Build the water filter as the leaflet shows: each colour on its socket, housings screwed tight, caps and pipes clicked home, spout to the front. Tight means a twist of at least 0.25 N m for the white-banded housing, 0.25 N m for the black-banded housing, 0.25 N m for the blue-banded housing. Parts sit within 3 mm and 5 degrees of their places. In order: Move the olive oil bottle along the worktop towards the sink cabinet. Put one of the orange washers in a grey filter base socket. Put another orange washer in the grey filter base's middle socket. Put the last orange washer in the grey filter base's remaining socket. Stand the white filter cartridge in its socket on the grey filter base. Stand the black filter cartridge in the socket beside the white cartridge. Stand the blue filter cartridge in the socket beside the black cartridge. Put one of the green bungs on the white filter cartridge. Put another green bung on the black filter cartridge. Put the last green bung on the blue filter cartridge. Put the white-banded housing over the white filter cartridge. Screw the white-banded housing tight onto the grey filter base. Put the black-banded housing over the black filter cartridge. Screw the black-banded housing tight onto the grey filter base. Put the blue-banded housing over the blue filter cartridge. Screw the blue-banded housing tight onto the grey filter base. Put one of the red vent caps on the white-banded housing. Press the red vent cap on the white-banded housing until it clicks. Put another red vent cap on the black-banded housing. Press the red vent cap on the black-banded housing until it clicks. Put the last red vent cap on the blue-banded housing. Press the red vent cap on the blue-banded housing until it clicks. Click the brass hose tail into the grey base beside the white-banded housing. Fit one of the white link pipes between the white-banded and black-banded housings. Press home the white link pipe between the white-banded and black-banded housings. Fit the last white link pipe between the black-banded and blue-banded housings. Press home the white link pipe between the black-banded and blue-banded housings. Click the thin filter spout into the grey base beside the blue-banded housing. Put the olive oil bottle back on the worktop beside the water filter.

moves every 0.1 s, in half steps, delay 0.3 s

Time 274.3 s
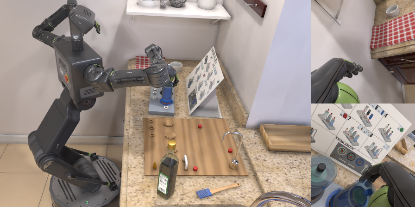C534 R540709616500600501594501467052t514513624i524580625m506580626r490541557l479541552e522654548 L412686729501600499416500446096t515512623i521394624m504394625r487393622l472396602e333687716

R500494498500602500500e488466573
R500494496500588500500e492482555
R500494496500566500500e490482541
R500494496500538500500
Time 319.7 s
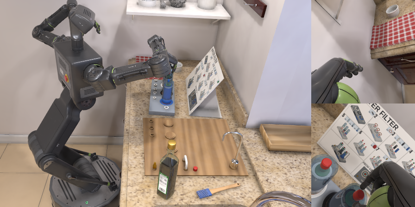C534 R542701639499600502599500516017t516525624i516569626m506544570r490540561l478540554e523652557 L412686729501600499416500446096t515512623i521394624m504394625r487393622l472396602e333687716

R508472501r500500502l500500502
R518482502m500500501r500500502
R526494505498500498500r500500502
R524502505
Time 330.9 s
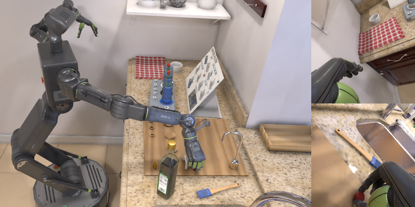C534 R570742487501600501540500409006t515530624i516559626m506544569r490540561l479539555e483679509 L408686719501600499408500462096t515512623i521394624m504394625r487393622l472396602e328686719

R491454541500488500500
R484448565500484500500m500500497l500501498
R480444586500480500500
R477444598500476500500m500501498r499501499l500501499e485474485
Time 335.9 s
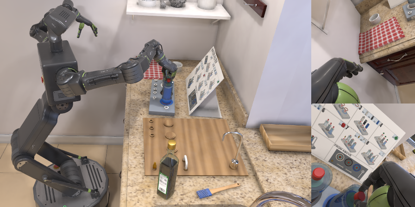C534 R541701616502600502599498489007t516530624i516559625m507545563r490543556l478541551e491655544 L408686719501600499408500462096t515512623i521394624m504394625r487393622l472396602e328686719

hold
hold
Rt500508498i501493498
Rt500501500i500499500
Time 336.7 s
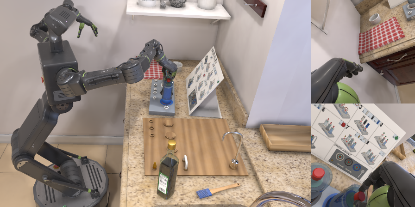C534 R541701616501600501599499489009t515528624i516560626m507545563r490543556l478541551e491655545 L408686719501600499408500462096t515512623i521394624m504394625r487393622l472396602e328686719

Rt500499500i500506500m500499504r500499503l501498505
Ri500502500m500499507r500499506l501499504
R500490496m499500506
R500478496m499500506r500499505l500500502
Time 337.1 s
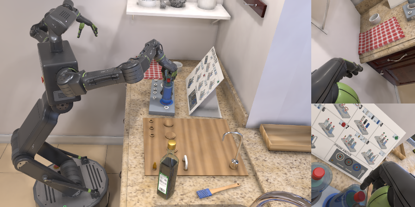C534 R541701616501600501599499489019t515522624i515569626m507544567r490541559l478540553e491655544 L408686719501600499408500462096t515512623i521394624m504394625r487393622l472396602e328686719

R502470498m500500502r500500502
R506470498m500500502r500500502l500500502
R512478495500500502500
R520492495l500500502
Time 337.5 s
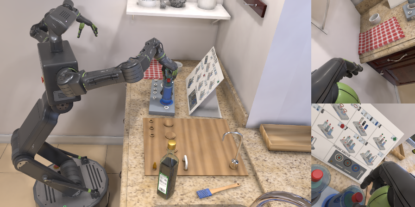C534 R541697616501600501599499489018t516524624i515570626m506543573r490540565l478539557e491653545 L408686719501600499408500462096t515512623i521394624m504394625r487393622l472396602e328686719

R522500495
hold
R502498498l501500501
hold
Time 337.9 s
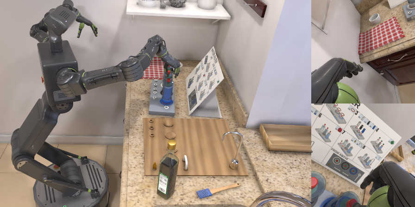C534 R545695616500600501599500489018t516524624i515570626m506543574r490540566l478539559e491653546 L408686719501600499408500462096t515512623i521394624m504394625r487393622l472396602e328686719

hold
hold
R500500496
R500500494
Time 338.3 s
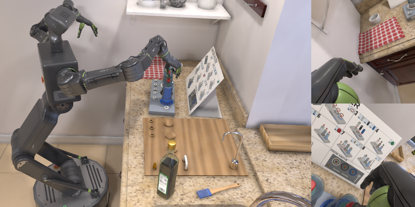C534 R545695616500600501599500489018t516524624i515570626m506543574r490540566l479539560e491653546 L408686719501600499408500462096t515512623i521394624m504394625r487393622l472396602e328687719

hold
R498498494
hold
hold
hold
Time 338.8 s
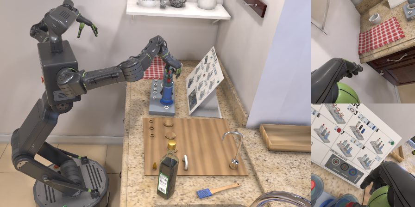C534 R546695616500600501599500489018t516524624i515570626m506543574r490540566l479539560e491654546 L408686719501600499408500462096t515512623i521394624m504394625r487393622l472396602e328686719

R500502498
R502506498
R502508496
R500508496
R498510496
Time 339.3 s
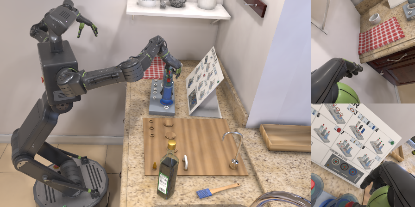C534 R546696616500600501599500489018t516524624i515570626m506543574r490540566l479539560e491654546 L408686719501600499408500462096t515512623i521394624m504394625r487393622l472396602e328686719

R498510496
R498514496
R500516496
R502520496t499499501
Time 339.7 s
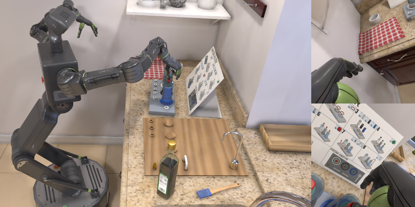C534 R546697616500600502599500490017t516524624i515570626m506543574r490540566l479539560e492655546 L408686719501600499408500462096t515512623i521394624m504394625r487393622l472396602e328686719

R502524496
R502528496t499498501
R502534496t499497501
R504538494t499496501
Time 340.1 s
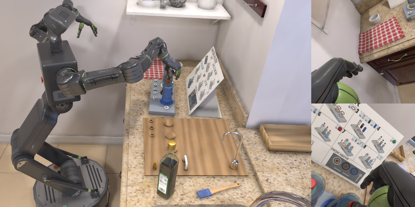C534 R545698616500600502599500490016t515526624i515570626m506543574r490540566l479539560e492655545 L408686719501600499408500462096t515512623i521394624m504394625r487393622l472396602e328686719

R506502500500500500500t500495501
R506502498498500500500t499494502
Rt499495501
Rt500499500
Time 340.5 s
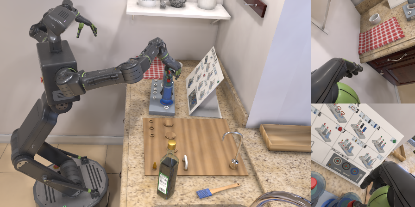C534 R545698616500600503599500490014t515528624i515570626m506543574r490540566l479539560e492656545 L407686719501600499408501462096t515512623i521394624m504394625r487393622l472396602e328686719

Rt500501500
Rt500501500
Rt500499500
R500494494498502500500i500501500
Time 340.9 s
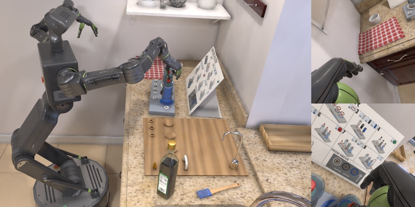C534 R546697616500600503599500490019t515523625i515570626m506543574r490540566l479539560e492655546 L408686719501600499408500462096t515512623i521394624m504394625r487393622l472396602e328686719

R499480492
R497476482500506500500
R491486461500514500500
R485500433500522498500
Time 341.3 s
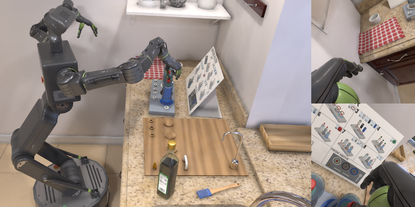C534 R546697615500600501599501489019t515523625i515571626m506543574r490540566l479539560e491655546 L408686719501600499408500462096t515512623i521394624m504394625r487393622l472396602e328686719

R482510407500530498500e488500439
R480516391500536500500e483502429
R478518383500538502500e479506425
R478522381498538500500
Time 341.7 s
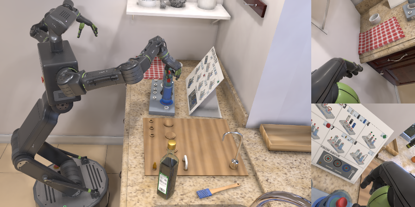C534 R544695605501600501597500476020t515523625i515571626m506543574r490540566l479539560e490654536 L408686719501600499408500462096t515512623i521394624m504394625r487393622l472396602e328687719

R478524381498540500500
R476524381500540502500
R476522381500540502500
R478524381498540500500
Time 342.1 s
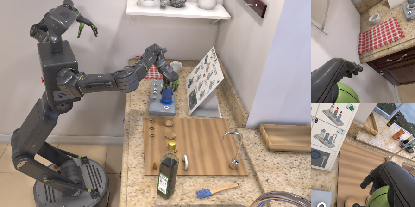C534 R539700580501600501586499450020t515523625i515571626m506543574r490540566l479539560e485657520 L408686719501600499408500462096t515512623i521394624m504394625r487393622l472396602e328686719

R478526381498540500500e462524438
R476526383498540500500
R476524383498538500500
R478526383498538502500
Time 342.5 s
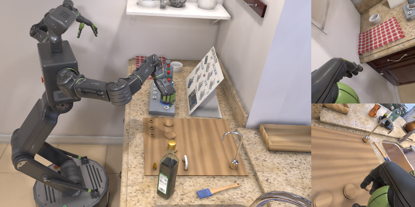C534 R535706554501600501567500426020t515523625i515571626m506543574r490540566l479539560e477664505 L408686719501600499408500462096t515512623i521394624m504394625r487393622l472396602e328686719

R478528385500540502500
R478528385500540500500
R478528385498540500500
R478530387498540500500
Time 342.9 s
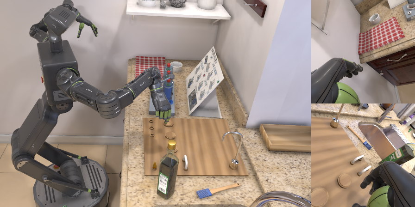C534 R530712528501600500543500410020t515522625i515571626m506543574r490540566l479539560e467671493 L408686719501600499408500462096t515512623i521394624m504394625r487393622l472396602e328686719

R478530387498538500500
R481530397498536500500
R482530413500532500500
R488530437500524500500
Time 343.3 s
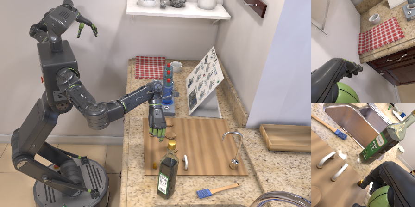C534 R525719503501600500513500401020t515522625i515571626m506543574r490540566l479539560e457678485 L408686719501600499408500462096t515512623i521394624m504394625r487393622l472396602e328686719

R494526464498516500500
R497518484498508500500
hold
hold
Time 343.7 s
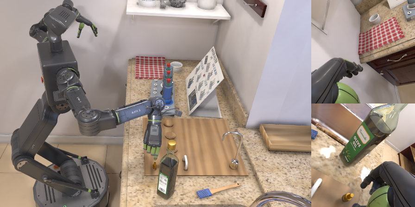C534 R522726486501600501492501400020t515522625i515571626m506543574r490540566l479539560e453681483 L408686718501600499408500462096t515512623i521394624m504394625r487393622l472396602e328686719

hold
hold
hold
R502498506
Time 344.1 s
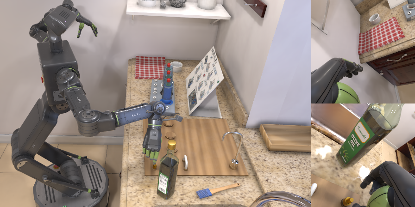C534 R521727485500600500490500401020t515522625i515571626m506543574r490540566l479539560e452681483 L408686719501600499408500462096t515512623i521394624m504394625r487393622l472396602e328686719

hold
hold
hold
R502518504502502498500t500506500i500494500
R502538506
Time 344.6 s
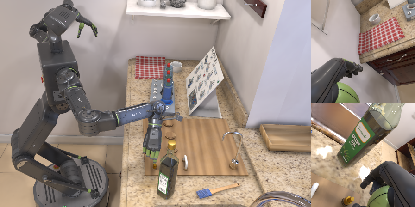C534 R522727485501600500490500401020t515522625i515571626m506543574r490540566l479539560e453681483 L408686719501600499408500462096t515512623i521394624m504394625r487393622l472396602e328686719

R502542504t500506500i500493500
R500536502t499505500i500493500
R500520502t499505500i500493500
Rt500505500i501493500
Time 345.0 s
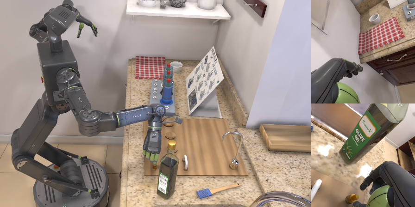C534 R522734486501600501489501401011t515528625i515565626m506543574r490540566l479539560e453681483 L408686718501600499408500462096t515512623i521394624m504394625r487393622l472396602e328686719

R500498500t500505500i501493500
Rt500505500i501493500
Rt500502499i500496499
Rt501508497i501491496m500500499r500500499l500500499
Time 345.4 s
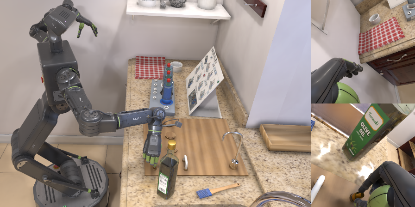C534 R522737486501600501489501401002t515534625i516558626m506543574r490540566l479539560e453681484 L408686719501600499408500462096t515512623i521394624m504394625r487393622l472396602e328686719

Rt502515495i503485494m500500497r500500497l500500497
Rt502519493i503482492
Ri503483493m500500497r500500497l501500497
Ri503482493m500500497r500500497l501501498
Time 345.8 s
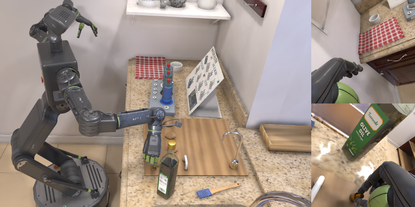C534 R522737486501600501489501401000t515534624i516555626m506543573r490540565l479539559e453681484 L408686718501600499408500462096t515512623i521394624m504394625r487393622l472396602e328686719

Rm500500497l501501498
Rm500500497r500500497l500500498
R500494502
R500474502500498500500t502517494m500500497r500501497l500500498
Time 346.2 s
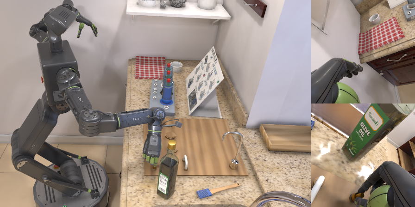C534 R522737486501600501489501401000t515536624i516556626m506544569r490540561l479540555e453681484 L408686718501600499408500462096t515512623i521394624m504394625r487393622l472396602e328686719

R498452504500496500500
R493444511500492500500m500500497r500501498l500501498
R488446523500488500500
R481454551500482500500t503517494m500501498r499501498
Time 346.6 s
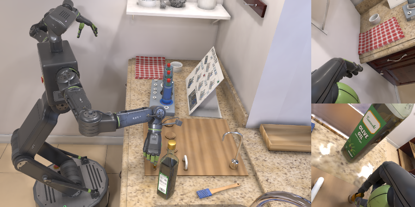C534 R522731486501600501490501400000t514536624i516556626m506544566r490541558l479540553e453681483 L408686718501600499408500462096t515512623i521394624m504394625r487393622l472396602e328686719

R481466571500478502500
R488480559500484502500m500501499r499501499l500501499
R496492532500492500500
R499498516
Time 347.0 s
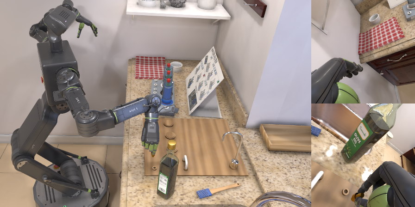C534 R518722496501600501503501400000t515536624i516556626m506545564r490542556l478541552e452681483 L408686718501600499408500462096t515512623i521394624m504394625r487393622l472396602e328686719

R499498512502498500500
R499496512502496502500
R499496512500496500500
R499496514e504498504
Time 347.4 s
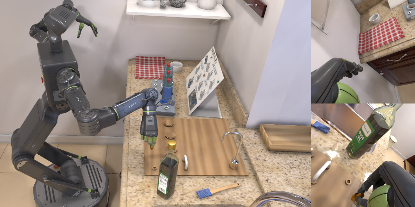C534 R518721501501600501507501400000t515536624i516556626m506545563r490542556l478542551e453680483 L408686719501600499408500462096t515512623i521394624m504394625r487393622l472396602e328686719

R497498514500498500500e504496504
R497498514500496502500e504496502
R499496514500496500500e504498504
R499496512500496500500e504498504
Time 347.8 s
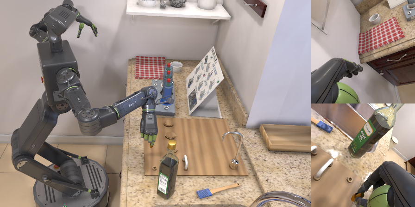C534 R517720504501600501510501400000t515536624i516556626m506545563r490542556l478542551e453680484 L408686719501600499408500462096t515512623i521394624m504394625r487393622l472396602e328686719

R499496514e502496504
R499498514500496500500e504496504
R499498514e504496504
R497496514500496500500e502496504
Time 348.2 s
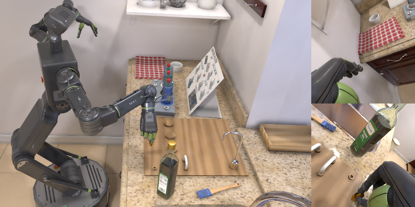C534 R517720507501600501512501401000t515536624i516556626m506545563r490542556l478542551e454679484 L408686719501600499408500462096t515512623i521394624m504394625r487393622l472396602e327686719

R497496514e502496504
R499496512500496500500e502496504
R499496514
R497496540500490500500
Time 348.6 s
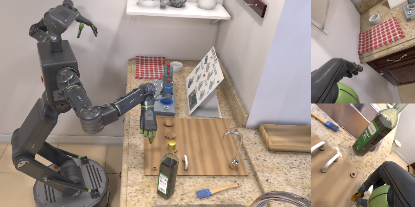C534 R516719510501600501515501401000t515536624i516556626m506545563r490542556l478542551e455678485 L408686719501600499408500462096t515512623i521394624m504394625r487393622l472396602e327686719

R494492585500480500500e532466524
R492492617500472500500e547438537
R495490627500470500500
R495494629500468502500
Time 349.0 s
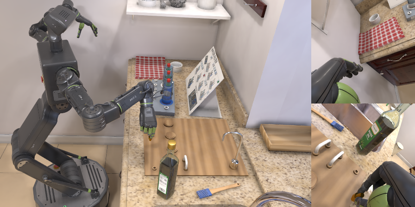C534 R516719520501600501524501403000t515536624i516556626m506545563r490542556l478542551e459675487 L408686718501600499408500462096t515512623i521394624m504394625r487393622l472396602e327686719

R495498629502468502500
R497498627502468500500e555444578
R499498626502468500500e552444589
R501498626502468500500e549458595
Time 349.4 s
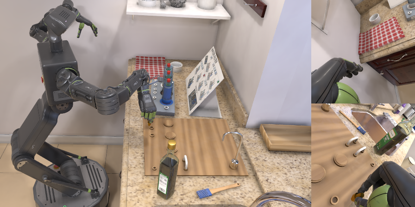C534 R514718547501600500545500411000t515536624i516556626m506545563r490542556l478542551e472662501 L408686719501600499408500462096t515512623i521394624m504394625r487393622l472396602e328686719

R501500628502468502500e545472597
R501502624502468500500e539480598
R502502622502468500500e531484598
R505502624502468500500
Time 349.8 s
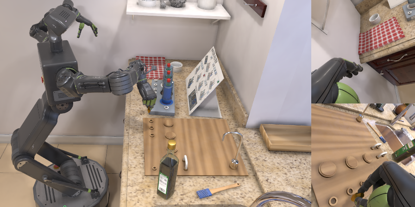C534 R514718575501600500566500424000t515536624i516556626m506545563r490542556l478542551e483652522 L408686719501600499408500462096t515512623i521394624m504394625r487393622l472396602e328686719

R505502624502468500500
R504502622502470500500
R506502622502470500500e507504596
R509504624502468500500e504516594
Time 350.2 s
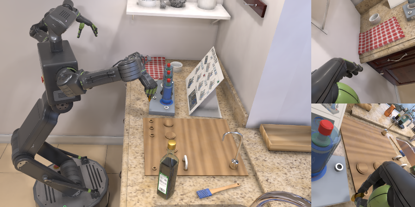C534 R515719603500600501582500442000t515536624i516556626m506545563r490542556l478542551e489650544 L408686719501600499408500461096t515512623i521394624m504394625r487393622l472396602e328686719

R508504622502468500500
R510504620502468498500
R514504619502468498500
R516506619502470498500
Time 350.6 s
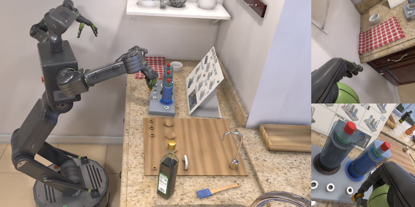C534 R516720631499600501593501463000t515536624i516556626m506545563r490542556l478542551e491653565 L408686719501600499408500462096t515512623i521394624m504394625r487393622l472396602e328686719

R518508619502470498500e476532592
R522508611502470498500e474538584
R525508595502474498500e479562568
R525512566502480500500e484566553
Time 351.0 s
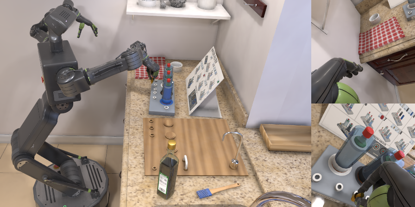C534 R519722659499600501599501486000t515536624i516556626m506545563r490542556l478542551e487660586 L408686719501600499408500462096t515512623i521394624m504394625r487393622l472396602e328686719

R522518533502488500500e490550531
R517512511502492498500e497530512
R508504499e500516504
Re500506502
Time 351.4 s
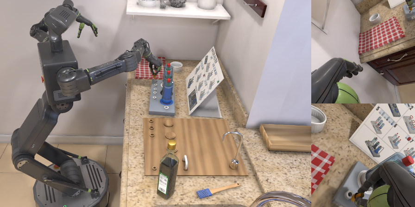C534 R524725675498600501600502501000t515536624i516556626m506545563r490542556l478542551e483672598 L408686719500600499408500462096t515512623i521394624m504394625r487393622l472396602e328686719

hold
hold
hold
hold
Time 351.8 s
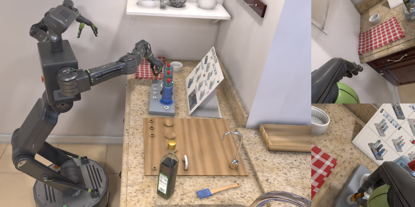C534 R525726675499600501600501503000t515536624i516556626m506545563r490542556l478542551e483674598 L408686719501600499408500462096t515512623i521394624m504394625r487393622l472396602e328686719

R498496494t504516494m500500499r500501500
R497496492
hold
hold
hold
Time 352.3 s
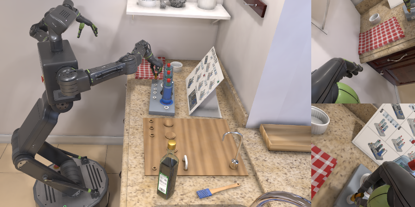C534 R525726675499600501600501503000t516535624i516555626m506545563r490543556l478542551e484673597 L408686719501600499408500462096t515512623i521394624m504394625r487393622l472396602e328686719

hold
R500500496502500500500
R502502494504500500500
R502504494504502500500e504514494
R502504496504502500500t501516495i503481492e504524494
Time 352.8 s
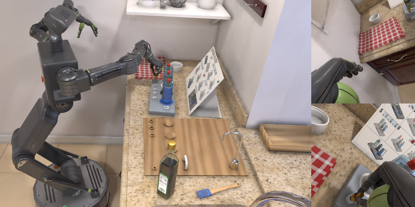C534 R525726675499600501600501503000t516535624i516555626m506545563r490543556l478542551e484673597 L408686719501600499408500462096t515512623i521394624m504394625r487393622l472396602e328686719

R500506496e502518498
R500506496e500514500
R498508496e500520500
R498506498
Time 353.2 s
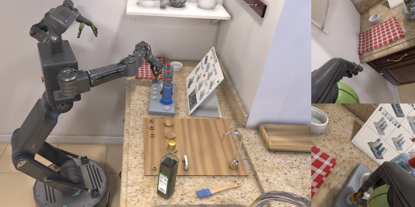C534 R526727674500600504600500502000t516535624i516555626m506545562r490543556l478542551e485677595 L408686719501600499408500462096t515512623i521394624m504394625r487393622l472396602e328686719

R500510498
R500514498
R498516496
R498518496
